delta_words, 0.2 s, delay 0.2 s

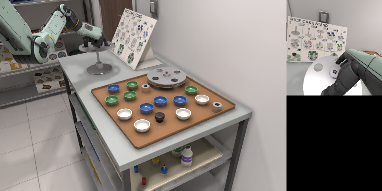R -272 422 1253, -1 92 39, 100 -1 6, 60, tips 19 3 150, 19 110 151, 8 54 76, -14 52 67. Base. Camera 562, -2 51 86, 100 3 0

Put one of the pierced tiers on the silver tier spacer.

R right 1 down 12 close 15t502530498i503472500m500500500r500500500
